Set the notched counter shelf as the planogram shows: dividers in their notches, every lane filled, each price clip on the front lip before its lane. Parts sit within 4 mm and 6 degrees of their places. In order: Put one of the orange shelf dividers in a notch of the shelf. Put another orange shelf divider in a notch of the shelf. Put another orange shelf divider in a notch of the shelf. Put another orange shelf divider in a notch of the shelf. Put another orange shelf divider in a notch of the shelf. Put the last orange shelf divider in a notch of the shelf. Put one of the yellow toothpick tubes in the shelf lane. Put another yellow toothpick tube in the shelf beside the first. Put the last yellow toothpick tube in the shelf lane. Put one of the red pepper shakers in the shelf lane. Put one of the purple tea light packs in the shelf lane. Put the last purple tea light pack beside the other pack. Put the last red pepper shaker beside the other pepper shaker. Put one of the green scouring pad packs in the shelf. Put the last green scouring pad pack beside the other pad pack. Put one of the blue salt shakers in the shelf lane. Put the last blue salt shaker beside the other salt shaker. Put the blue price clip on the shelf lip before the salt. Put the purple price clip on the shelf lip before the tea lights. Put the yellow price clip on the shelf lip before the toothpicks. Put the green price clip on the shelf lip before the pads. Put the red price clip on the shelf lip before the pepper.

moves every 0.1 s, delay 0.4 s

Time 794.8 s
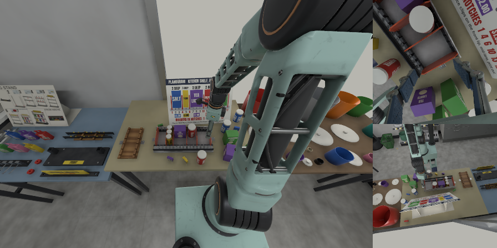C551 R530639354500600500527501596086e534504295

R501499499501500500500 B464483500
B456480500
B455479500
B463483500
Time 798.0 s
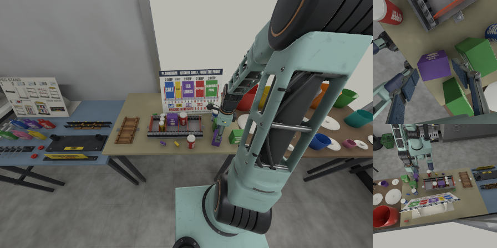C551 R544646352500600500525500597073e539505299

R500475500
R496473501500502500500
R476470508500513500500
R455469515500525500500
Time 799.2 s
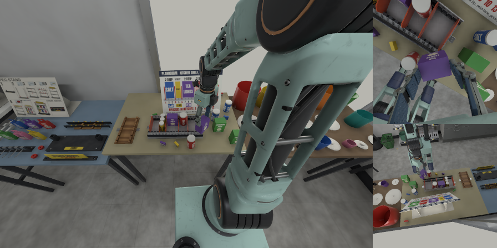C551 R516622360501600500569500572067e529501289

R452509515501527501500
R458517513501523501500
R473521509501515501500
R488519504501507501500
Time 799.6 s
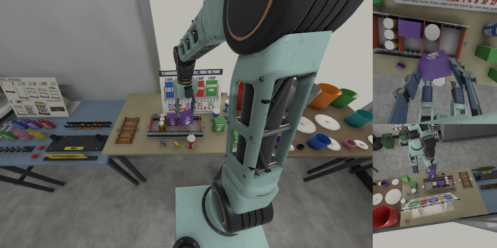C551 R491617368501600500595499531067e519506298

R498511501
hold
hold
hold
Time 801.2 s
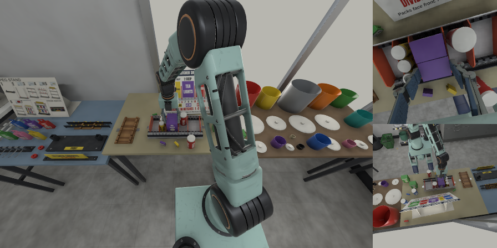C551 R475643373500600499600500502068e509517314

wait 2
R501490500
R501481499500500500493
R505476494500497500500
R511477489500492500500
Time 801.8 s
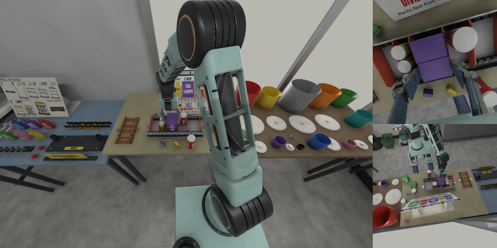C551 R475643373500600499600500502071e508517314

R522484478499484500500
R531493468499476500500
R537501462500472500500
R539505460500471500500
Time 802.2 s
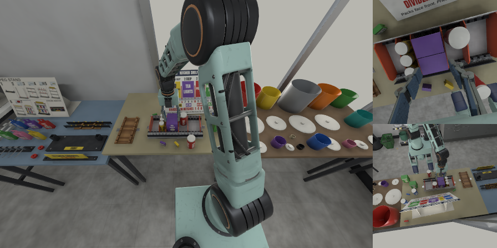C551 R477634370500600500600500508064e512512308

R538508461499471500500
R534509465499474499500
R526508473499480499500
R517506482499487500500
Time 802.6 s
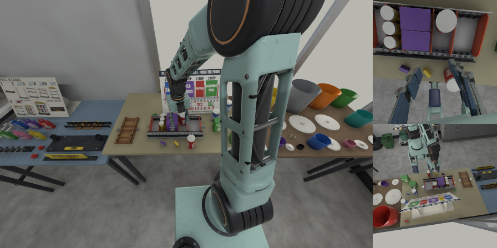C551 R490633357500600500591500541064e520506299

R509503491499493500500
hold
R499500500500500499500
hold
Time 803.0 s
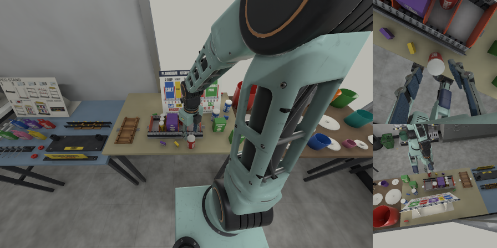C551 R504636344500600500572500570064e526502289

hold
R501507501
R502514501
R501515500
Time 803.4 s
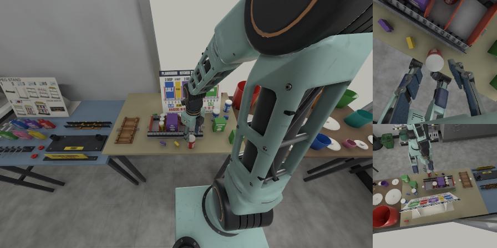C551 R505637342500600500569500572064e527501288

R500511500500500500478
R500506500
hold
hold
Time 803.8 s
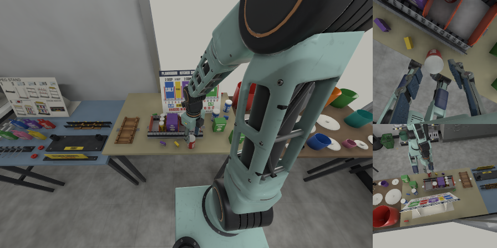C551 R505641343500600500569500572064e526502292

R500499500
R500491500
R500481500500500500495
R500471500
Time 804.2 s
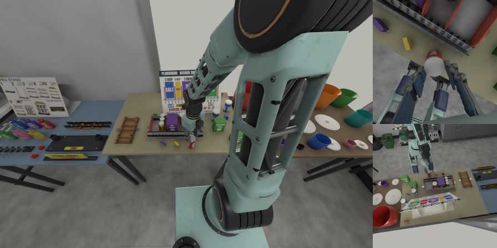C551 R505643343500600500569500572045e526503293

R498466504
R489467525500501500500
R480471548500502500500
R477483556499502500500
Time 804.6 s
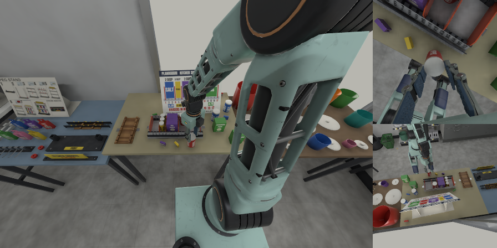C551 R506637343500600500569500572045e527502290

R479494551500502500500
R484500538
R489503524
R495502512
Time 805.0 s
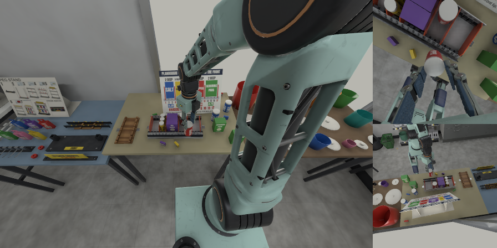C551 R499624356500600500571500571045e527501288

hold
hold
hold
R499510503500497500500
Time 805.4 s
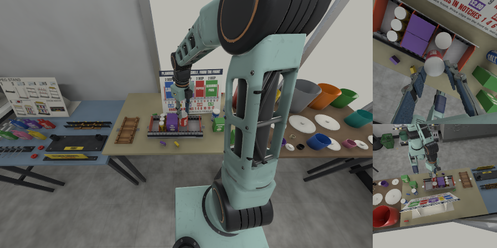C551 R493624371500600500572500570045e523507302

R498521504499493500500
R498531503499494499500
R499533502
R500527500
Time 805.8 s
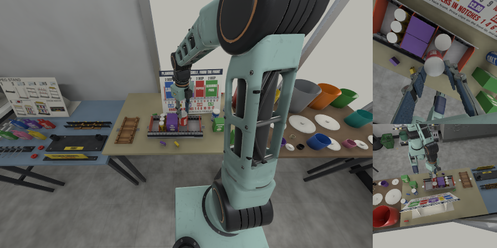C551 R493625372500600500570500571045e523508304

R500518499
R500508499
R500502500501500501510
R500502501500500500509
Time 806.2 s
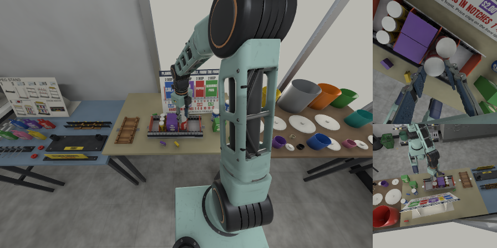C551 R492637372501600499566500575045e522512310

hold
R499500500500500500500
hold
hold
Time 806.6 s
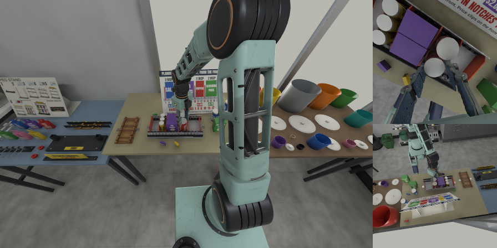C551 R492641372501600500567500575052e521513312

hold
R501489500
R502479499500501500510
R507476498500507500500
R516479496500514500500
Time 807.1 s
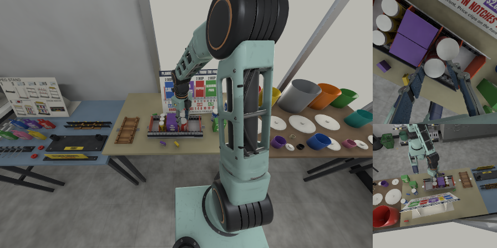C551 R492641372501600500567500575054e521513312

R530485493500525500500
R541492489500535500500
R546497487500540500500
R546500487500540500500
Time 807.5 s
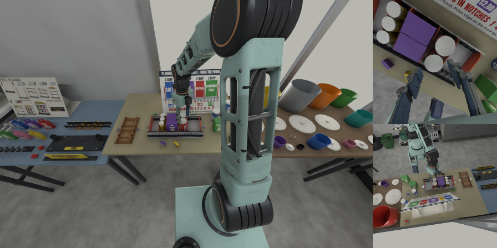C551 R494634372501600500570500572064e522510308

R547501488500541500500
R548503488500541500500
R547504487500540500500
R546504487500540500500
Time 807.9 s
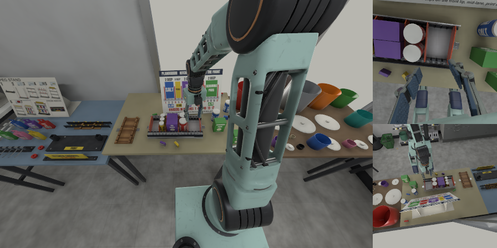C551 R510629368500600500595500532064e526506300

R547504488500540499500
R547505488500540499500
R547506488499541499500
R546506488499540500500
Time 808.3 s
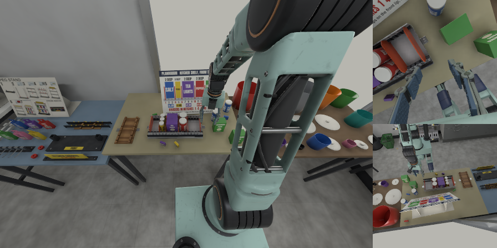C551 R531630363499600500595501470064e530504295

R545506488500539499500
R542506488500536499500
R532505492500527499500
R522503495500518499500
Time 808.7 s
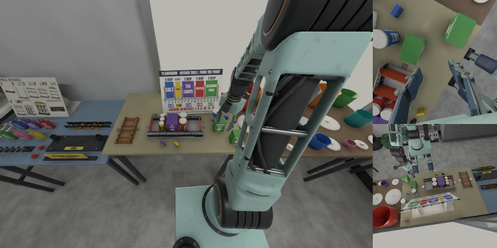C551 R554633357500600500554500416064e535504296

R510501497500509499500
R503500499
hold
hold
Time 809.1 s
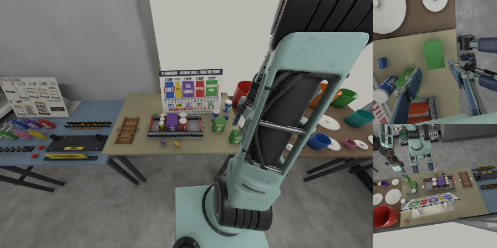C551 R569635354499600500511500401064e538505298

R500500500500500500500
R500502500
R503509501500498500500
R506517502500497500500
R505519502
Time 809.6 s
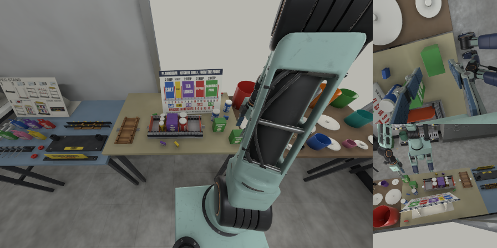C551 R572635353500600500503500400064e538505298

R502516501500499500478
R500509500
hold
hold
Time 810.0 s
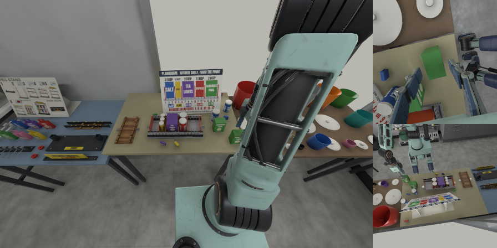C551 R574639353500600500505500400064e539507302

R499500500500500500495
hold
R500498500
R500489500
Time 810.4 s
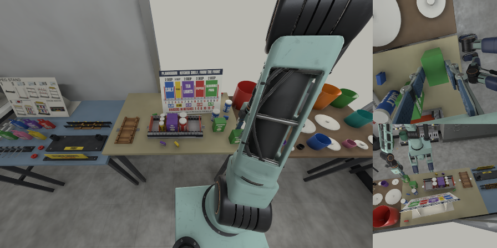C551 R574644354500600500506500400045e540509305

R499478500
R492469500
R482465501500501500500
R466464505
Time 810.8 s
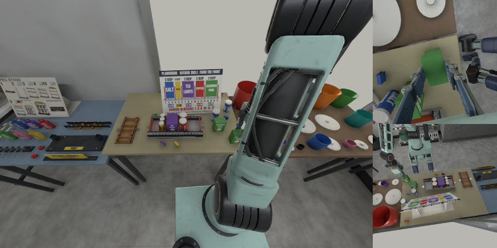C551 R574643354500600499506499400045e540508305

R453467509
R446472513
R444477517500501500500
R443483522
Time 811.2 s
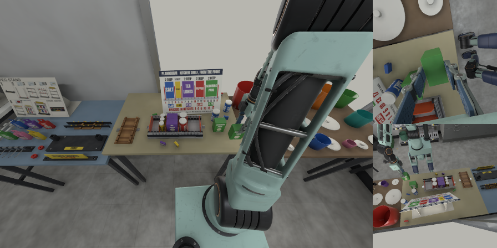C551 R568629354500600500505500400045e537504295

R444489527500501501500
R445496532500501501500
R448503536500501501500
R453512538
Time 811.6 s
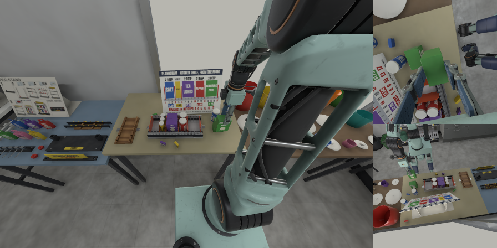C551 R541617361501600500504500400045e529501287

R460520537501501500500
R471521529
R482516519
R493509509
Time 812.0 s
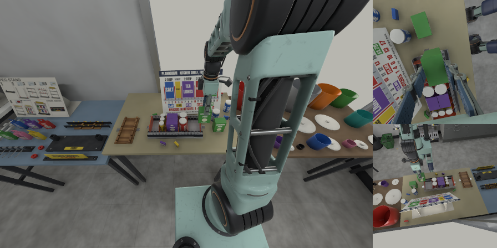C551 R521617374501600499503499400045e524504295

R499503503501500501500
hold
hold
R502509501
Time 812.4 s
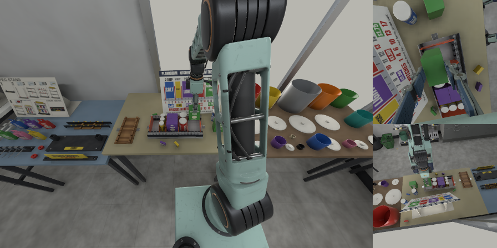C551 R509625384501600499502499400045e517511308

R504520502499500500500
R503530502
R501533501
R500527500
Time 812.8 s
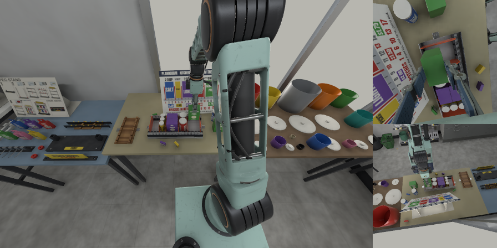C551 R509625385500600500502500400045e517511308

R500517500
R500507500
R500502500500500501510
R500501500500500500509
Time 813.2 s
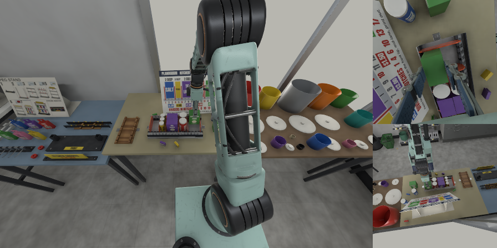C551 R510639385500600499502499400045e516517315

hold
hold
hold
hold
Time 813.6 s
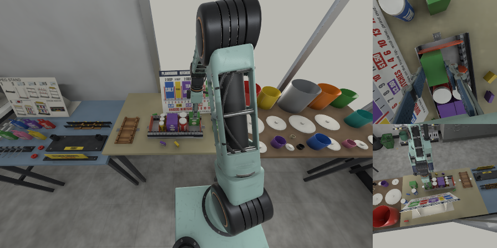C551 R510641385500600499502499400053e515517316

hold
hold
R499499501
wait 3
R500489500
R500478500500500500532
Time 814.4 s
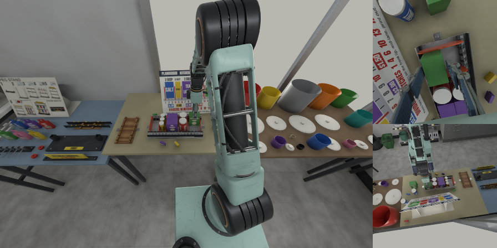C551 R510641385500600499502499400054e515517316

R500475499
R502479499500498500500
R511486497500488500500
R521493495499477500500
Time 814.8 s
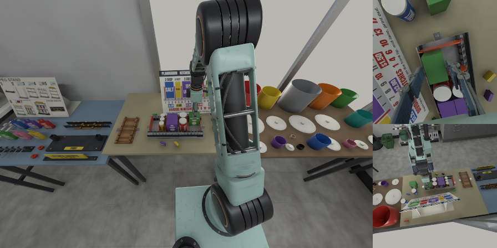C551 R510638386500600499502499400054e515517315

R525497493499471500500
R526498493500469500500
R531501492500464501500
R537504491500458500500
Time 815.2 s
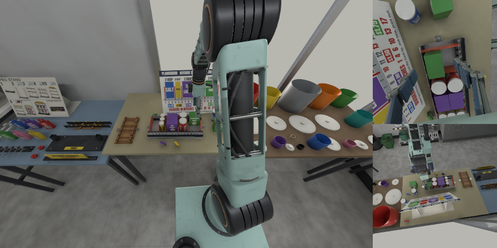C551 R513630385500600500514500401086e518513311

R539508490500455500500
R538509489499455500500
R538510490499456500500
R536510491500458500500
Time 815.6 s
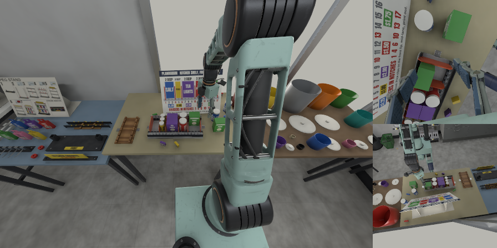C551 R526630382500600500562500421086e526511309

R527509492500468500500
R518506495500478500500
R509503497500488500500
R503501499
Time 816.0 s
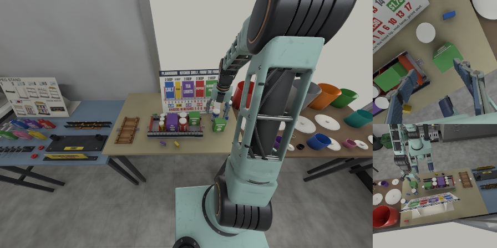C551 R545634377500600500599500485086e538510308

hold
hold
R500507502
R500514503
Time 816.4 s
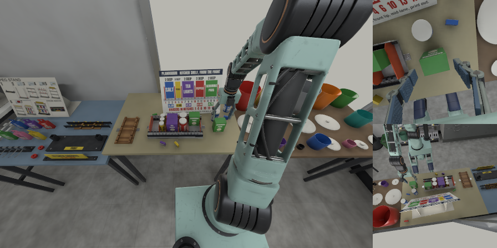C551 R550636376500600500600500506086e541510308

R500516502
R500512501500500500478
R500507500
hold
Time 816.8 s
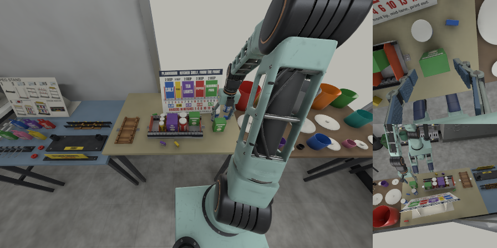C551 R550638376500600500600500506086e541511309

hold
R500498499
R500490500
R500481500500500500495
